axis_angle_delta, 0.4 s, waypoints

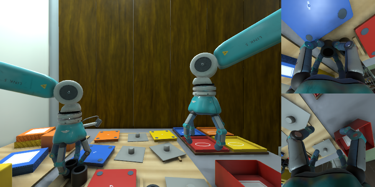R 491 -189 112, 0 0 -100, -98 -19 0, 84, tips 0 -52 123, 46 0 123, 0 45 123, -47 0 123. L 485 205 35, 0 -1 -100, 9 -100 1, 31, tips 0 22 122, 22 0 122, 0 -23 123, -22 0 122. Base. Head 0 0. Camera 168 0 247, 100 0 0, 0 -100 0

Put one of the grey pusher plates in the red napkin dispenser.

right position: 8.1 6.1 -1.8; rotation: -0.01 -0.08 1.00 8.6; gripper: 5.5; thumb: 0.0 1.4 0.0; index: -1.6 0.0 0.0; middle: 0.0 -1.6 0.0; ring: 1.8 0.0 0.0
left position: 0.0 0.0 0.0; gripper: 1.7; thumb: 0.0 -1.5 -0.7; index: -2.2 0.0 -1.2; middle: 0.0 2.3 -1.2; ring: 2.2 0.0 -1.1
base: 0.0 0.0 0.0
